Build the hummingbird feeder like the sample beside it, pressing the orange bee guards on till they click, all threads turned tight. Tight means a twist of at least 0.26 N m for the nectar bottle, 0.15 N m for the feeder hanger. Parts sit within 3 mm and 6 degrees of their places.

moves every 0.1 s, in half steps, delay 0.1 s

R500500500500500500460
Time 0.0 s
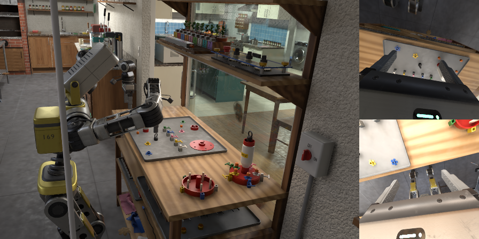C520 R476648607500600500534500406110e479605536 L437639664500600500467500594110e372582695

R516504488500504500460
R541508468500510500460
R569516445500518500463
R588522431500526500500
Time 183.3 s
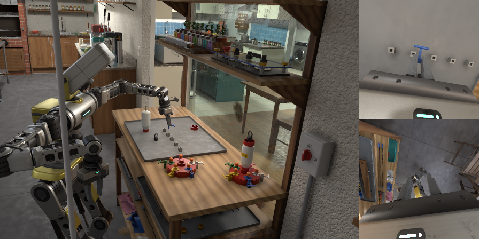C520 R430680503500600500438500422036e365630473 L497678699524597507527500404011e419629726

L533454381500526503500
L533460381499530501500e576484456
L533462381499532501500
L534466380499534501500
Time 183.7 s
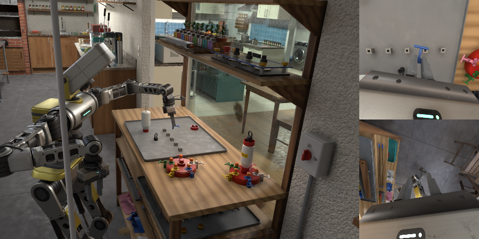C520 R430680503500600500438500422036e365630473 L504669673524597502506500400011e435627717

L534470377499538501500
L534474377497538500500
L533476378497538500500
L534480377496538498500
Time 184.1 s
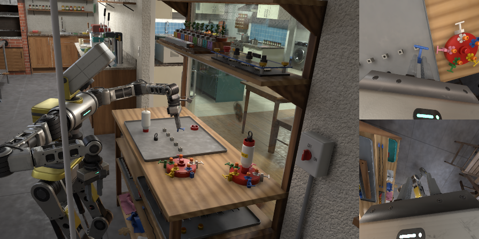C520 R430680503500600500438500422036e365630473 L511663647522597494478499402011e450624702

L535484374497540497500e551486416
L535490374497540497500e546488410
L533496376499538496500e540494404
L534506377497536494500e535500398
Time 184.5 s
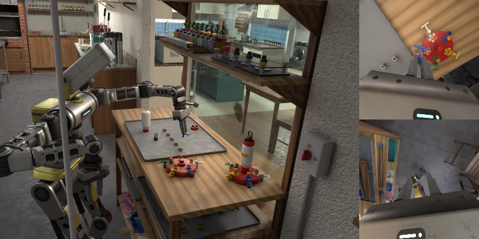C520 R430680503500600500438500422036e365629473 L518660620521597486451498413011e461622681

L534516377497534494500
L533532381497532494500
L531550388497528494500
L527574411497526494500
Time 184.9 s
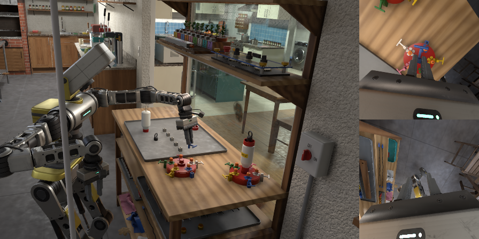C520 R430680503500600500438500422036e365630473 L525667594520596480432499427011e465624658

L520594433499522496500
L512592462497516497500
L506574483497510497500
L504542499
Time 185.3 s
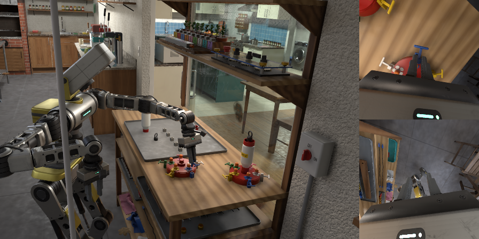C520 R430680503500600500438500422036e365630473 L528684584519595476423499437011e465633647

hold
hold
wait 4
L500502500
L501508501
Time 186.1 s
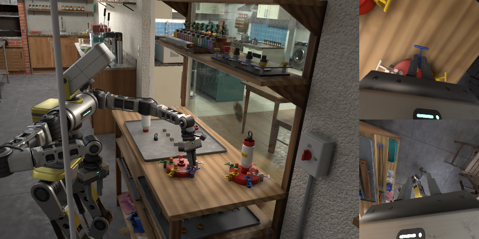C520 R430680503500600500438500422036e365630473 L528686584519595476423500437011e465634647

L501512501
L501512501
L500512500
L500512500
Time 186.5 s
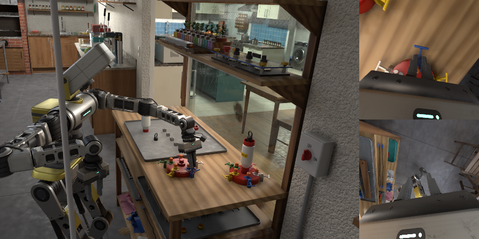C520 R430680503500600500438500422036e365630473 L528688585519595476423500437011e464636647

L500512500
L500512500
L500512500
L500512500
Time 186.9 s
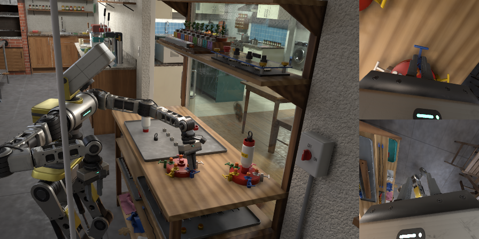C520 R430680503500600500438500422036e365630473 L528691585519595476423500437011e464637647

L500512500
L500512500
L500510500
hold
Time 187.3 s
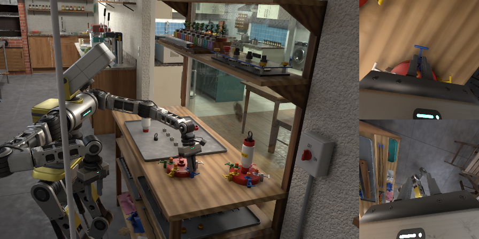C520 R430680503500600500438500422036e365630473 L528693585519595476423500437011e464638647

hold
L500500500500502500512
hold
hold
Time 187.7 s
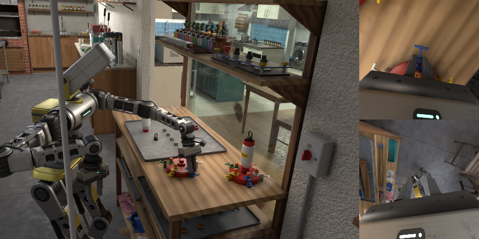C520 R430680503500600500438500422036e365630473 L528694585519595476422500437023e464638647

hold
L497466506500498500500
L492434515501496501500
L479416543501494501500
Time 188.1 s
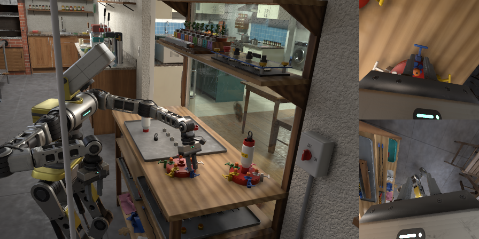C520 R430680503500600500438500422036e365630473 L527687586519595476423500436023e465635649

L462420572501490501540
L453430597500488500540
L447442605500486500540
L442452609501484501515
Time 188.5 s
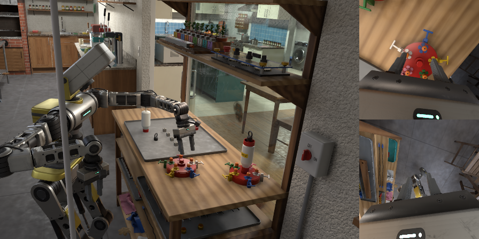C520 R430680503500600500438500422036e365630473 L518672604522595478429500430074e463628674

L441458610501484504500
L442462612500482503500
L442466615501482501500
L442468615501480501500
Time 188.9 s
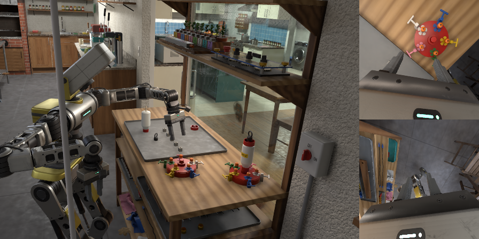C520 R430680503500600500438500422036e365630473 L506663628524595481438500421078e453625697

L442470615501480501500
L440474616501480501500
L440476616500480503500
L440476616500480503500
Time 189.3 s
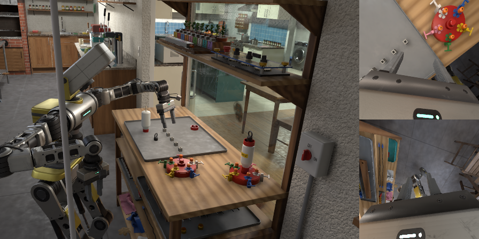C520 R430680503500600500438500422036e365630473 L495658650526596485449500414078e442625711

L440478616501480501500
L440480616500480500500
L439480617500480500500
L439482617500482500500
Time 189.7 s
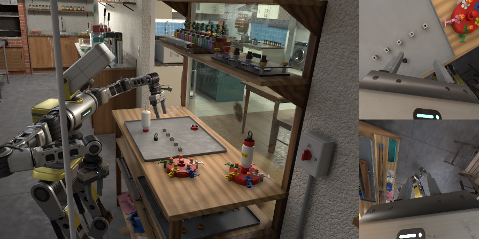C520 R430680503500600500438500422036e365630473 L481653677528595489464500407078e415627728

L440484616500484500500
L440486616500484500500
Re500498500 L440488616500484500500e408520508
L440492616501486501500
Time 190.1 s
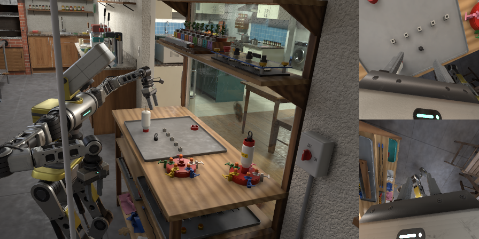C520 R430680503500600500438500422036e365630473 L468650702529595492475500403078e392630731

L445498609500488500500
L455510587500492500500
L467518559501494499500
L484514530
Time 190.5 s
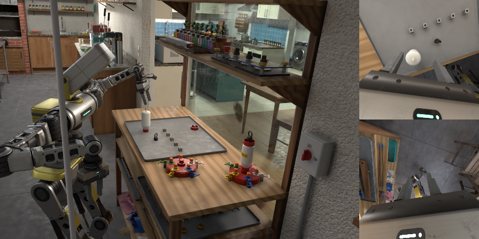C520 R430680503500600500438500422036e365630473 L458651721530595494482500402078e378633730

hold
hold
hold
hold
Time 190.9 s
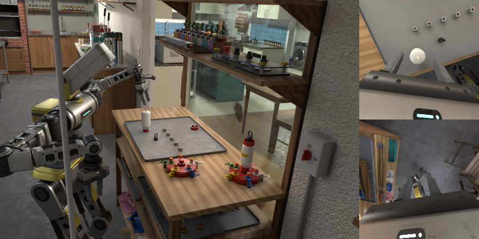C520 R430680503500600500438500422036e365630473 L458652722531595495482500402078e377633730

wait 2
L501518499
L501536499
L500546500e483508496
L500546500e487510495
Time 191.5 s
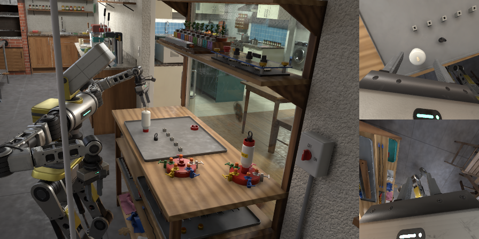C520 R430680503500600500438500422036e365630473 L458657722530595495482500402078e375634730

Re500498500 L500544500
L500544500500500500500e483500496
L497546500e486498496
L500540500
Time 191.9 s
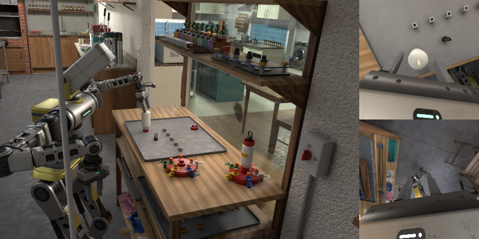C520 R430680503500600500438500422036e365630473 L458667722530595495482500402078e372635729

L500538500
L500532500
L500518500
hold
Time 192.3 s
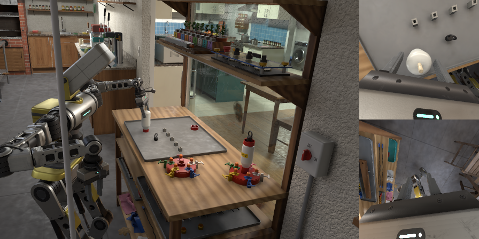C520 R430680503500600500438500422036e365630473 L458674722530595495482500402078e370635728

hold
L500500500500500500474
hold
hold
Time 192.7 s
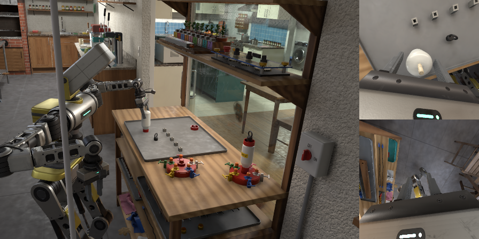C520 R430680503500600500438500422036e365630473 L458674722530595495482500402057e370635728

hold
hold
L500500500500500500494
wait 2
L500480500
L501458499
L505444490500502500500
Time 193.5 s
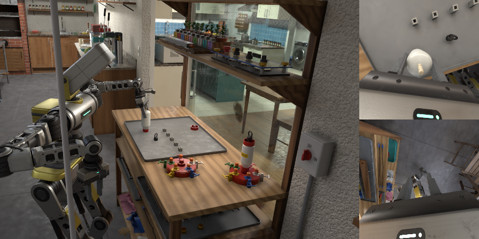C520 R430680503500600500438500422036e365630473 L458672722530595495482500402056e371634729

L511440474500504500500
L530448438501508501500e555494513
L547460403500514503500e586490514
L557470387500518503500
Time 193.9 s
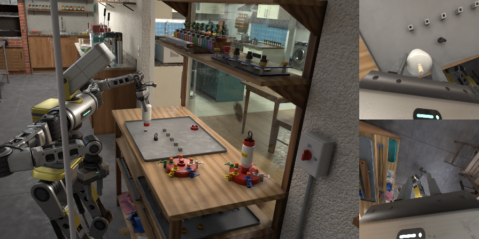C520 R430680503500600500438500422036e365630473 L462660713529595494478501402056e383632731

L557478381501520501500
L557482381500522500500
L557484381500524500500
L557488381499526501500
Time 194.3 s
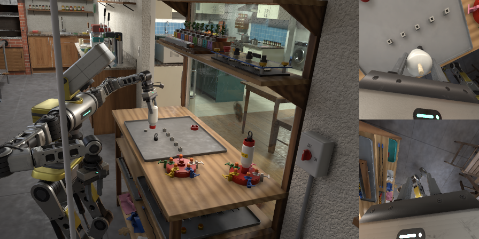C520 R430680503500600500438500422036e365630473 L474655688527596490463501407056e407628730

L557490381499526501500e612476463
L557490381499526499500e609476453
L557490381499526499500e605478443
L557494381499526499500e600482434
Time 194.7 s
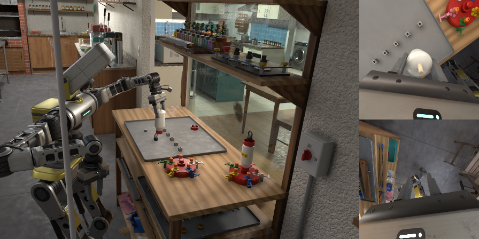C520 R430680503500600500438500422036e365630473 L486653662524596485446500416056e431623720

L557494381499526499500e593484427
L557496381499526499500e588484415
L557498381499526499500
L557500381499524499500
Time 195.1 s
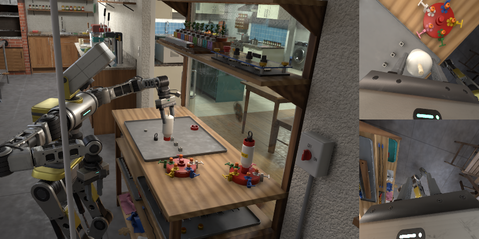C520 R430680503500600500438500422036e365630473 L498652636520596480431500428056e450620702

L557502381497522497500
L555506382497518497500
L554510389499516499500
L544520414500512497500
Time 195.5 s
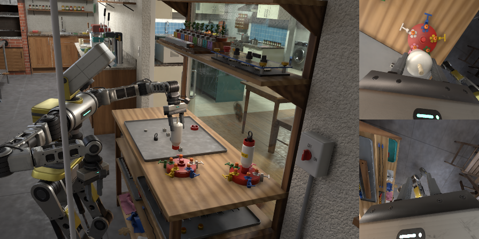C520 R430680503500600500438500422036e365630473 L510653611517596476421499439056e461619678

L530528443
L515520475499502499500
hold
hold
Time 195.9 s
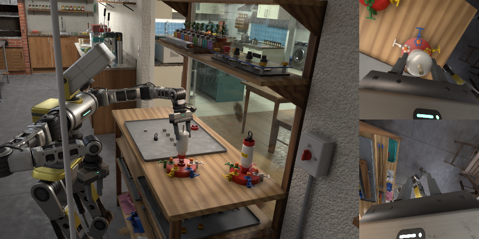C520 R430680503500600500438500422036e365630473 L515657600517595476418500443056e464620670

hold
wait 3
L500502500
L500506500
L497512500
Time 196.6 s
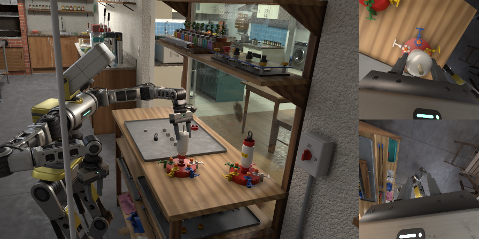C520 R430680503500600500438500422036e365630473 L515658600517595475418500443056e464621671

L499512501
L500512500
L500512500
L500510500
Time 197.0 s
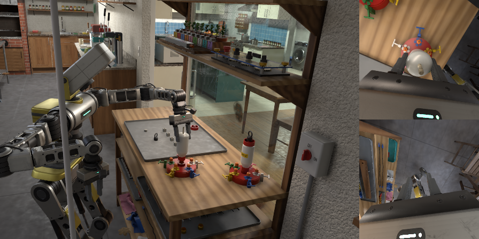C520 R430680503500600500438500422036e365630473 L515660600517595475418500443056e464622671

L500508500
hold
hold
L500508500
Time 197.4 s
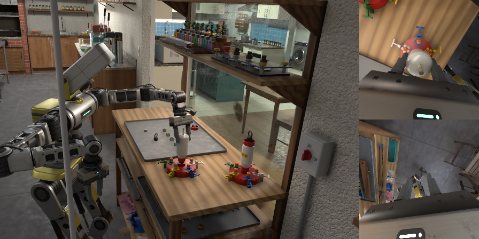C520 R430680503500600500438500422036e365630473 L515661600517595475418500443056e464622671

L500512500500504500500
L500512500500516500500
L499512499500530500500
L499512499500536500500
L497512500500538500500
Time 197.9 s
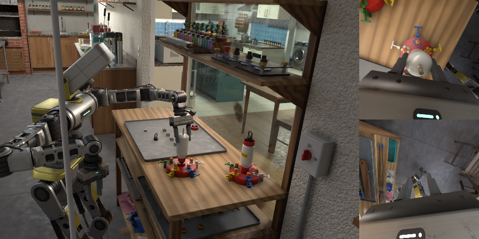C520 R430680503500600500438500422036e365630473 L515661600514595473411500455056e464623670

L497512500500538500500
L497512500500536500500
L497508500500524500500
L499502499500510500512
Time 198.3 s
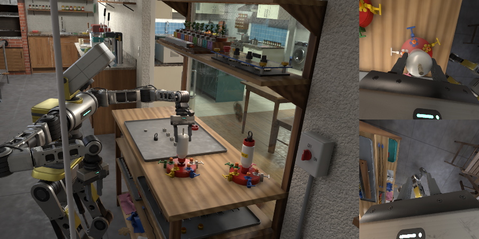C520 R430680503500600500438500422036e365630473 L515661600506595471402500479056e464624669

hold
L500500500
hold
hold
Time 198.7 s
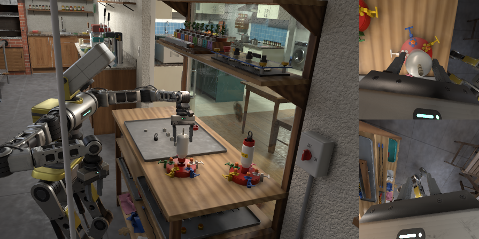C520 R430680503500600500438500422036e365630473 L514661600506595471402500481068e464624669

hold
L500500500501464513500
L500500500502426523500
L500500500504410526500
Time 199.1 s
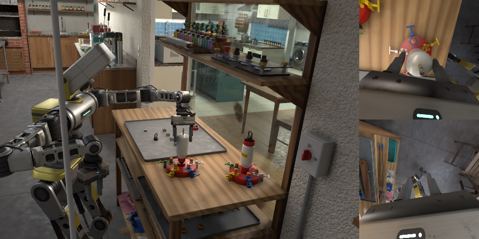C520 R430680503500600500438500422036e365630473 L514661600505596473410492457068e464623668

L500500503504410526500
L500500503505410523500
L500500503506408522500
L499502501505408520500
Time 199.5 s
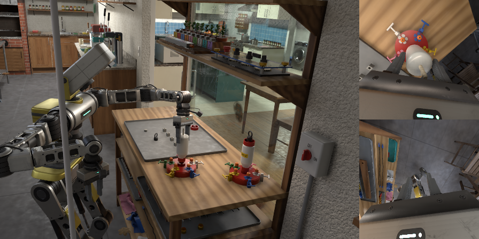C520 R430680503500600500438500422036e365630473 L514662601504598479459483410068e464621665

L499502501505408520500
L500500503505408517500
L501500501506406516500
L501500501506406516500e498484483
